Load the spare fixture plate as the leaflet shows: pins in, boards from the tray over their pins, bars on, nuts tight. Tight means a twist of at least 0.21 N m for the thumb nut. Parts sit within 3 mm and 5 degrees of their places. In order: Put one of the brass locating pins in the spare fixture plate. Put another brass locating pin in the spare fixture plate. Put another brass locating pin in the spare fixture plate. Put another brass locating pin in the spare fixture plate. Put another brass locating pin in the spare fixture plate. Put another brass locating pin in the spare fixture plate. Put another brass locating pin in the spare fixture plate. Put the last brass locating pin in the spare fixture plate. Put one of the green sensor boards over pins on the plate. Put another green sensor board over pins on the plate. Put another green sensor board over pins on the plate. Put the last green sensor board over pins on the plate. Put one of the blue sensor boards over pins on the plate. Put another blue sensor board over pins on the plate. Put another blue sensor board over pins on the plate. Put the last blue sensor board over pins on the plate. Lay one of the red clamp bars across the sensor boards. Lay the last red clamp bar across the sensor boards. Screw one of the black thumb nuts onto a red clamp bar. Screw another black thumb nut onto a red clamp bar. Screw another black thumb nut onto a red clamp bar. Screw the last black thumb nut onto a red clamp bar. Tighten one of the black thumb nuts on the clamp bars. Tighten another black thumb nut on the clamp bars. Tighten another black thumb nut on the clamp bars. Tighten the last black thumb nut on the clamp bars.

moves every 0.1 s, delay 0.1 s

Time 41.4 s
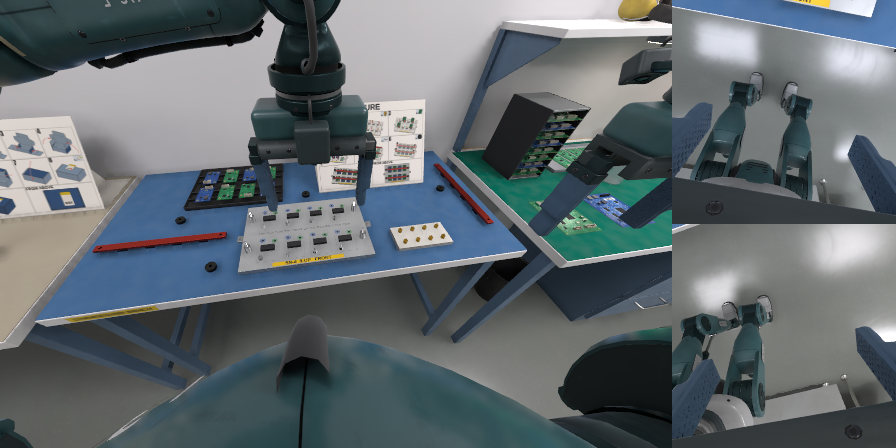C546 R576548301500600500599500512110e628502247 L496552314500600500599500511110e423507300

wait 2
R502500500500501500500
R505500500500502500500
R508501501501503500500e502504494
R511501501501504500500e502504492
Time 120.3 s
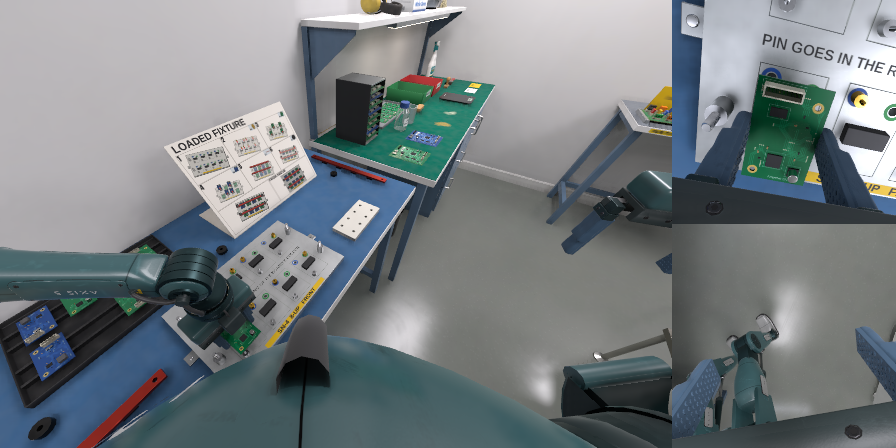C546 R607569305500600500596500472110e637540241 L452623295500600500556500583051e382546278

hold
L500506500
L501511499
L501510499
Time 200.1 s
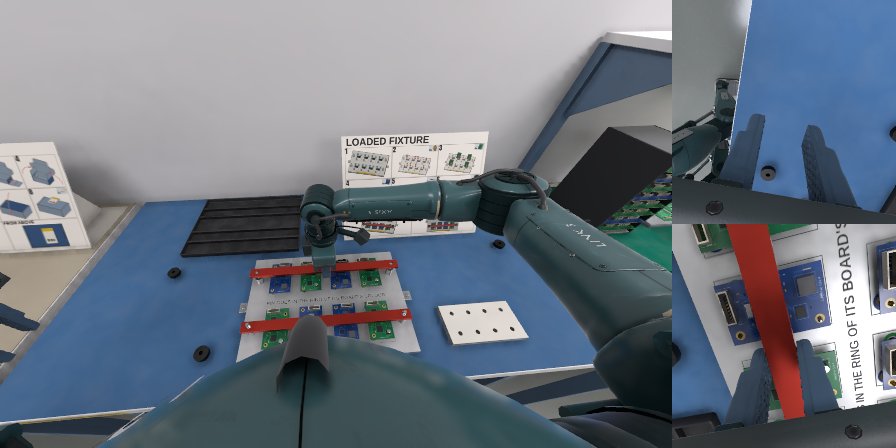C546 R496622332502600500509500400022e568556320 L386590280500600500491500600032e373546207

R500506500
R500505500
R500504499
R500503499
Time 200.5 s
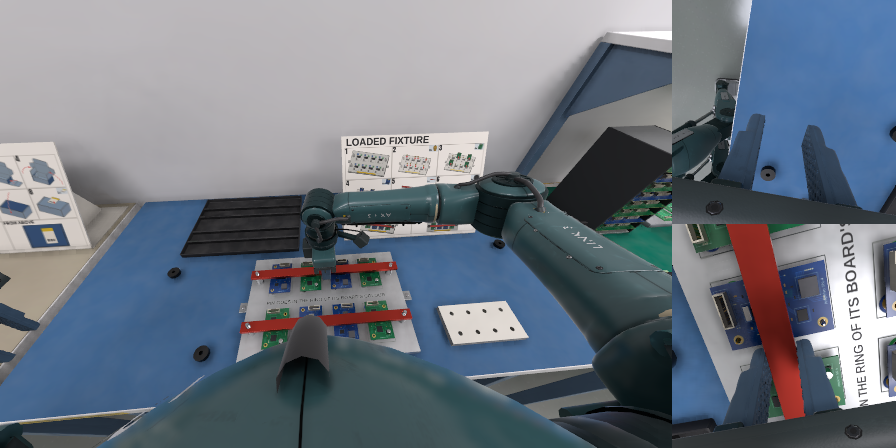C546 R496625332502600500508500400022e567557320 L386590280500600500491500600032e373546207

hold
R500500500500500500515
R500500500500500500510
hold
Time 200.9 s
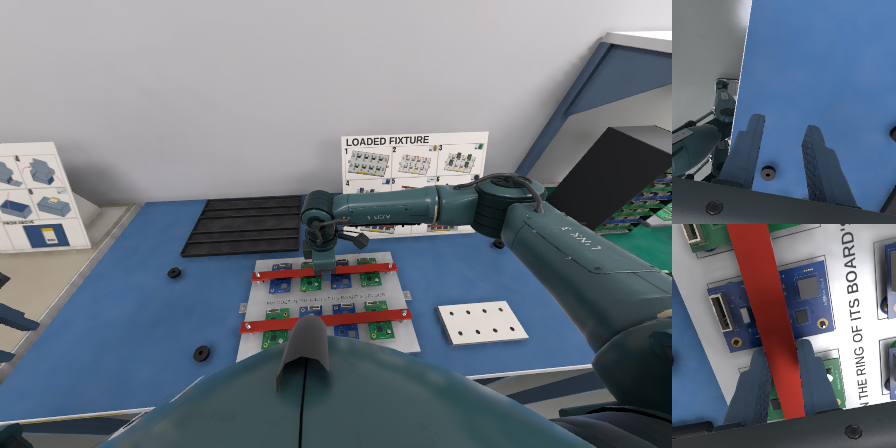C546 R496625332503600500508500400027e567558320 L386590280500600500491500600032e373546207

hold
R500498500
R500491500
R500484503500499500510
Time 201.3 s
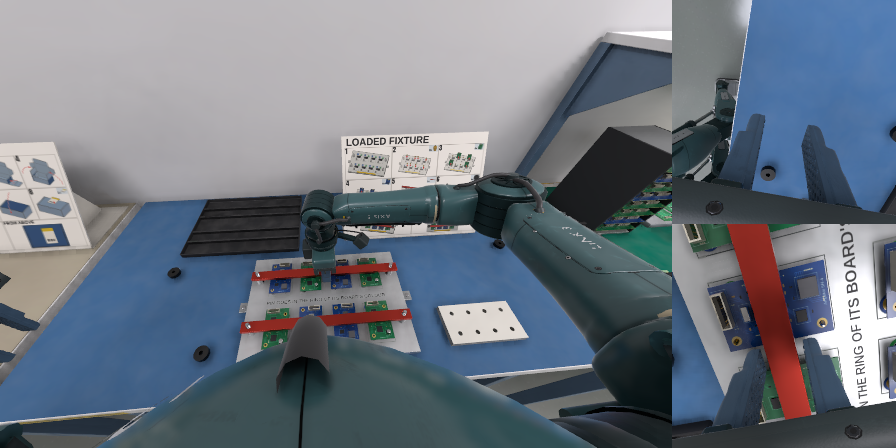C546 R496624332503600500509500400032e567557320 L386590280500600500491500600032e373546207

R501486515500490500500
R501492529500479500500
R500498538499471501500
R500502544499467501500
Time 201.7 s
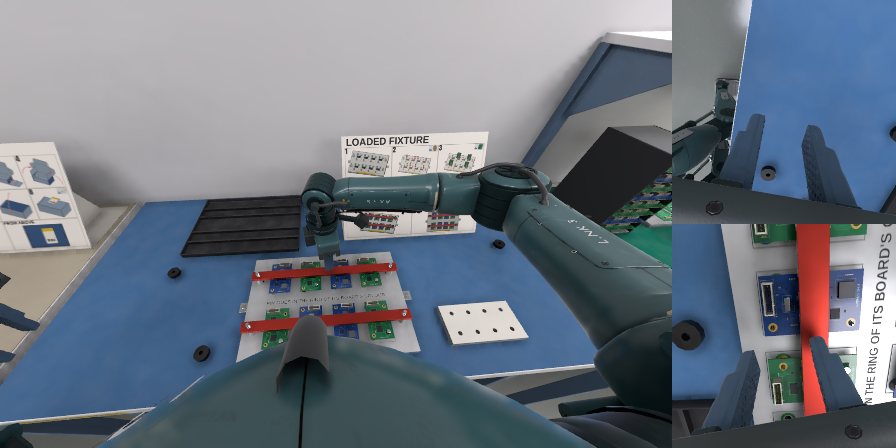C546 R496620339502600500524500403042e567554321 L386590281500600500491500600032e373546207

R500506545500466501500
R501509542500468501500
R501512531500476500500
R500512519500485500500
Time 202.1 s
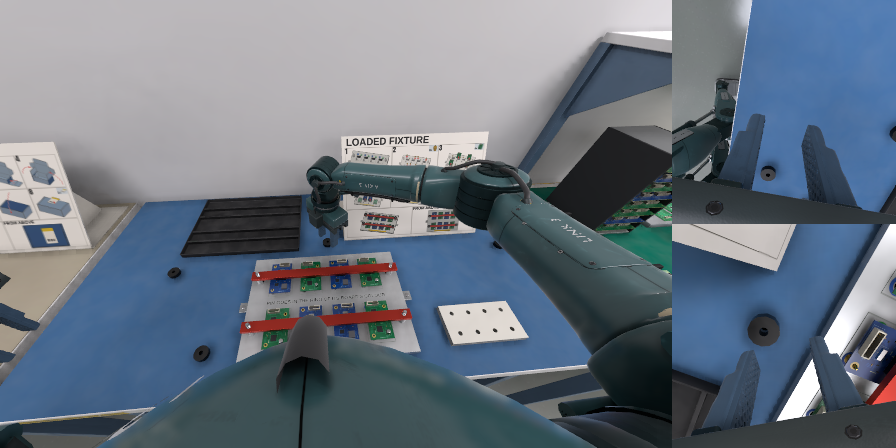C546 R496623359500600499570500429042e560554321 L386590280500600500491500600032e373546207

R500508509
R500503502501498500500
hold
hold
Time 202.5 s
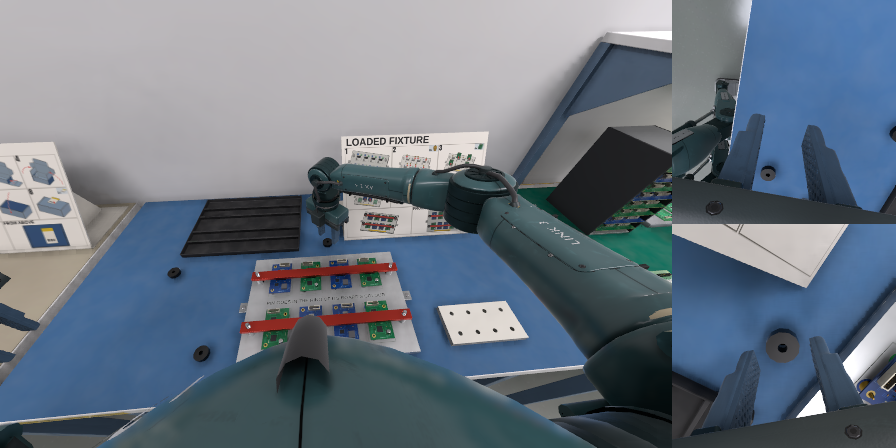C546 R496625363500600500577500436042e556555321 L386590280500600500491500600032e373546207

R499506500500488500500
R498512500499478500500
R498509500499484500500
R499504500
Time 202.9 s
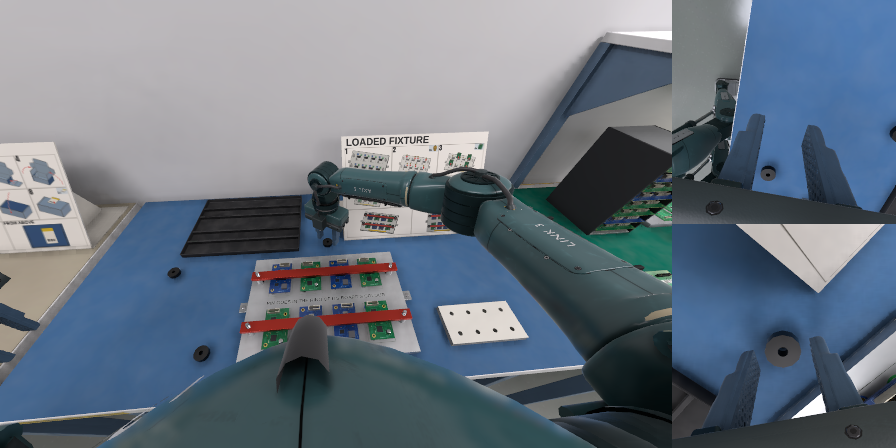C546 R495629363500600499588500452042e555556321 L386590280500600500491500600032e373546207

R500506500
R501511500
R500510500
R500506500501500500460
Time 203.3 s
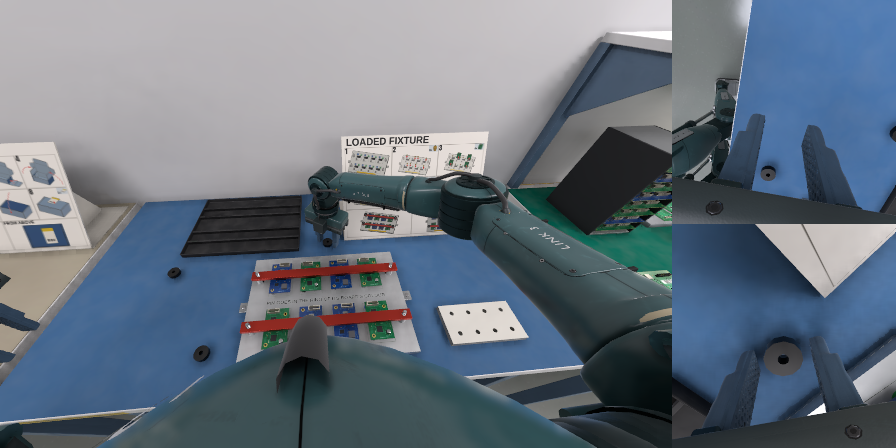C546 R495632363500600499589500454042e554558320 L386590280500600500491500600032e373546207

R500502500501500500460
R500500500500500500460
R500500500500500500467
hold
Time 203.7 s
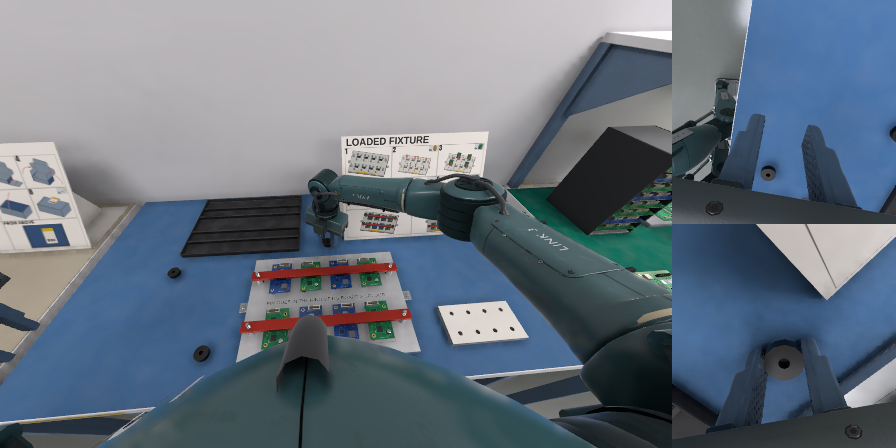C546 R495633363500600500589500454028e554559320 L386590280500600500491500600032e373546207

hold
R500498499
R503489497499497500500
R509479495499493500500
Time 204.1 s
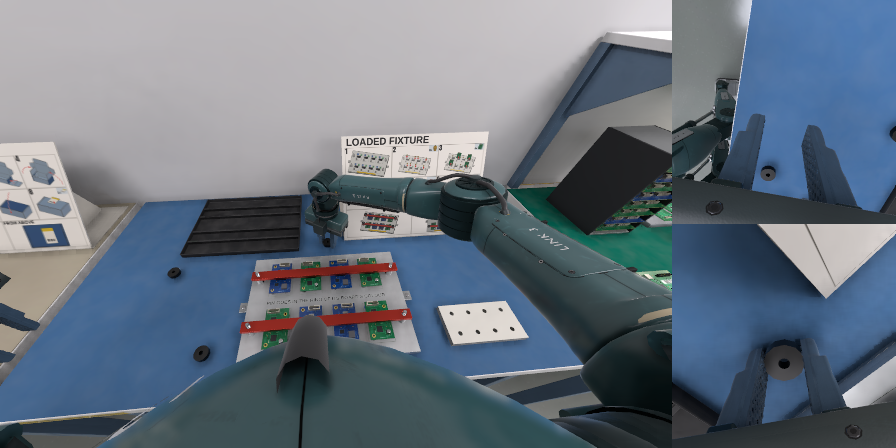C546 R495632362500600500589500454028e554559320 L386590280500600500491500600032e373546207

R521474487500485500500
R533474479500476500500
R539478474499471500500
R542481473498469499500
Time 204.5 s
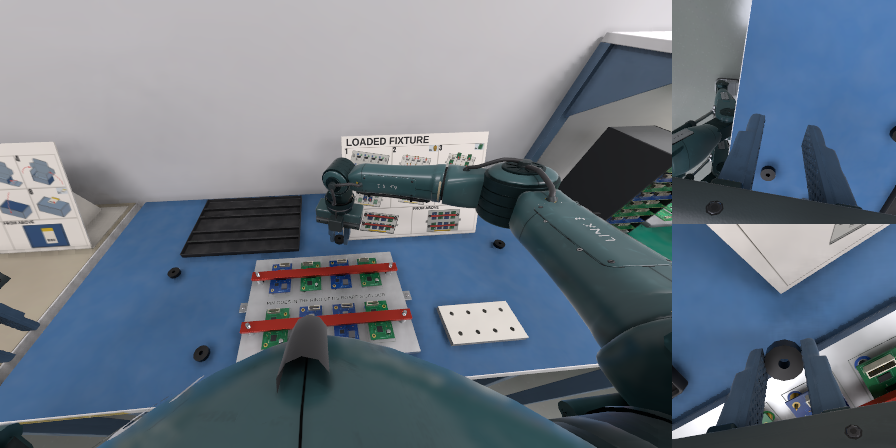C546 R506621356499600501598501481028e569552321 L386590280500600500491500600032e373546207

R543484472499468499500
R542487472499468500500
R542491472499468500500
R541495473499469499500
